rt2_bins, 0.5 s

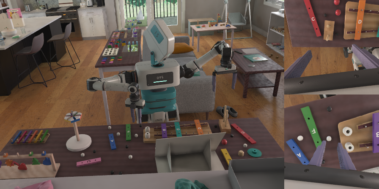R 360 -217 870, 0 0 -100, 48 88 1, 37. L 375 399 1049, 0 0 -100, 0 -100 0, 128. Base. Camera 1867 -320 1830, -89 9 -45, 14 99 -7

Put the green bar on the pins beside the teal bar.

0 89 80 81 127 128 201 144 128 128 128 128 128 128 0 128 128 128
